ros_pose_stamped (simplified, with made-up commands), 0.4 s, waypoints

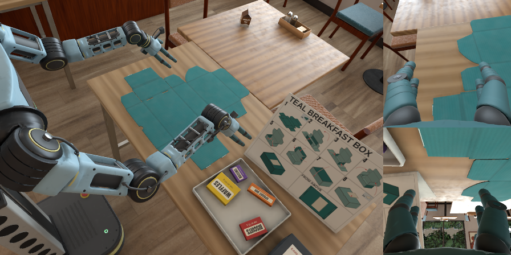R 698 -261 94, 64 0 -77, 0 100 0, 112, tips 19 -66 131, 19 66 131, -19 66 131, -19 -66 131. L 712 233 106, 70 -3 -71, -11 -99 -7, 112, tips 19 66 131, 19 -66 131, -19 -66 131, -19 66 131. Base. Camera 122 -582 899, 44 41 -80, 78 -61 11
right_pose: {position: {x: 0.6981, y: -0.2613, z: 0.0941}, orientation: {x: 0.000, y: 0.940, z: -0.001, w: 0.341}}
right_gripper: {position: 0.1117}
right_thumb: {thumb_x: 0.0186, thumb_y: -0.0660, thumb_z: 0.1311}
right_index: {index_x: 0.0186, index_y: 0.0659, index_z: 0.1311}
right_middle: {middle_x: -0.0186, middle_y: 0.0659, middle_z: 0.1311}
right_ring: {ring_x: -0.0186, ring_y: -0.0659, ring_z: 0.1311}
left_pose: {position: {x: 0.7121, y: 0.2328, z: 0.1062}, orientation: {x: -0.923, y: 0.065, z: -0.380, w: 0.011}}
left_gripper: {position: 0.1117}
left_thumb: {thumb_x: 0.0186, thumb_y: 0.0661, thumb_z: 0.1311}
left_index: {index_x: 0.0186, index_y: -0.0660, index_z: 0.1311}
left_middle: {middle_x: -0.0186, middle_y: -0.0660, middle_z: 0.1311}
left_ring: {ring_x: -0.0186, ring_y: 0.0661, ring_z: 0.1310}
base: {forward: 0.0000, left: 0.0000, turn_left: 0.000}

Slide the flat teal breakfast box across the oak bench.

right_pose: {position: {x: 0.6981, y: -0.2613, z: 0.0940}, orientation: {x: 0.000, y: 0.940, z: -0.001, w: 0.341}}
right_thumb: {thumb_x: 0.0186, thumb_y: -0.0658, thumb_z: 0.1312}
right_index: {index_x: 0.0186, index_y: 0.0657, index_z: 0.1312}
right_middle: {middle_x: -0.0186, middle_y: 0.0657, middle_z: 0.1312}
right_ring: {ring_x: -0.0186, ring_y: -0.0657, ring_z: 0.1312}
left_pose: {position: {x: 0.6990, y: 0.2519, z: 0.0922}, orientation: {x: -0.940, y: 0.001, z: -0.341, w: 0.002}}
left_index: {index_x: 0.0186, index_y: -0.0661, index_z: 0.1311}
left_middle: {middle_x: -0.0186, middle_y: -0.0661, middle_z: 0.1311}
